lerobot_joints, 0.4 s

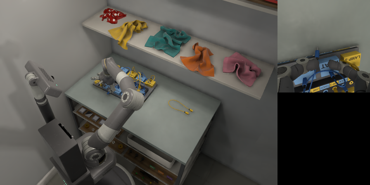R joints 24 42 87 106 -60 74 -41, 442 365 70, 0 24 -97, -7 97 23, 19, tips 0 -23 158, 30 124 157, 0 20 160, -30 124 157. Torso joints 533. Base. Camera -233 -691 1381, 46 48 -74, 73 -69 0
{"j1.pos": 23.5, "j2.pos": 42.0, "j3.pos": 86.9, "j4.pos": 105.9, "j5.pos": -60.5, "j6.pos": 74.4, "j7.pos": -41.1, "grip.pos": 13, "thumb_x.pos": 0.0, "thumb_y.pos": -22.8, "thumb_z.pos": 158.2, "index_x.pos": 30.3, "index_y.pos": 124.2, "index_z.pos": 156.9, "middle_x.pos": 0.0, "middle_y.pos": 19.6, "middle_z.pos": 160.2, "ring_x.pos": -30.3, "ring_y.pos": 124.4, "ring_z.pos": 156.6, "t1.pos": 533.0, "forward.pos": 0.0, "left.pos": 0.0, "turn_left.pos": 0.0}

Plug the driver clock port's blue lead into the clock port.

{"j1.pos": 23.5, "j2.pos": 46.5, "j3.pos": 86.2, "j4.pos": 103.7, "j5.pos": -59.8, "j6.pos": 77.7, "j7.pos": -51.1, "grip.pos": 12, "thumb_x.pos": 0.0, "thumb_y.pos": -23.2, "thumb_z.pos": 158.2, "index_x.pos": 30.3, "index_y.pos": 124.3, "index_z.pos": 156.8, "middle_x.pos": 0.0, "middle_y.pos": 19.8, "middle_z.pos": 160.2, "ring_x.pos": -30.3, "ring_y.pos": 124.2, "ring_z.pos": 156.8, "t1.pos": 532.4, "forward.pos": 0.1, "left.pos": 0.0, "turn_left.pos": 0.0}
